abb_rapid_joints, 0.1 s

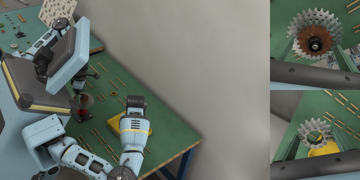R joints 131 69 -75 124 108 -108 7, 391 -321 202, -1 0 -100, -78 62 1, 74. L joints 143 30 -93 133 -70 84 63, 323 89 152, -1 2 -100, -62 -79 0, 92. Torso joints 346. Base. Camera -87 -1011 1192, 43 63 -65, 86 -51 7
T_ROB_R: MoveAbsJ [130.7,69.3,-74.7,124.4,107.8,-107.9,7.1], vmax, fine, tool0;
T_ROB_R: g_MoveTo 74.4;
T_ROB_L: MoveAbsJ [143.0,29.9,-93.3,132.8,-69.9,83.8,62.9], vmax, fine, tool0;
T_ROB_L: g_MoveTo 92.4;
Set_torso [345.9];
Set_base [0.0,0.0,0.0];

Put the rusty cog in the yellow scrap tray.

T_ROB_R: MoveAbsJ [130.7,69.4,-74.7,124.4,107.7,-107.8,7.1], vmax, fine, tool0;
T_ROB_R: g_MoveTo 63.0;
T_ROB_L: MoveAbsJ [142.9,29.9,-95.2,133.4,-71.4,82.1,63.0], vmax, fine, tool0;
